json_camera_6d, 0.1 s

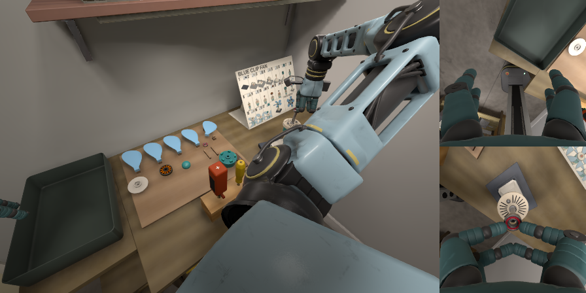R 314 -130 656, 4 71 70, 24 -69 69, 15, tips 19 -15 109, 19 16 109, -19 6 108, -19 -4 108. L -427 163 292, 0 71 71, 47 -62 62, 112, tips 19 66 131, 19 -66 131, -19 -66 131, -19 66 131. Base. Head -62 45. Camera 1401, 0 -71 -71
{"right": {"position": [0.314, -0.130, 0.656], "rotation": [-0.970, -0.144, 0.198, 0.242, -0.685, 0.687], "gripper": 0.015, "thumb": [0.019, -0.015, 0.109], "index": [0.019, 0.016, 0.109], "middle": [-0.019, 0.006, 0.108], "ring": [-0.019, -0.004, 0.108]}, "left": {"position": [-0.427, 0.163, 0.292], "rotation": [-0.883, -0.332, 0.333, 0.470, -0.623, 0.625], "gripper": 0.112, "thumb": [0.019, 0.066, 0.131], "index": [0.019, -0.066, 0.131], "middle": [-0.019, -0.066, 0.131], "ring": [-0.019, 0.066, 0.131]}, "base": [0.000, 0.000, 0.000], "head": [-1.081, 0.784]}

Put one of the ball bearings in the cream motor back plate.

{"right": {"position": [0.313, -0.128, 0.659], "rotation": [-0.970, -0.144, 0.197, 0.241, -0.687, 0.686], "gripper": 0.000, "thumb": [0.019, -0.006, 0.102], "index": [0.019, 0.000, 0.097], "middle": [-0.019, -0.006, 0.097], "ring": [-0.019, 0.008, 0.097]}, "left": {"position": [-0.427, 0.163, 0.292], "rotation": [-0.883, -0.332, 0.333, 0.470, -0.623, 0.625], "gripper": 0.112, "thumb": [0.019, 0.066, 0.131], "index": [0.019, -0.066, 0.131], "middle": [-0.019, -0.066, 0.131], "ring": [-0.019, 0.066, 0.131]}, "base": [0.000, 0.000, 0.000], "head": [-1.081, 0.784]}
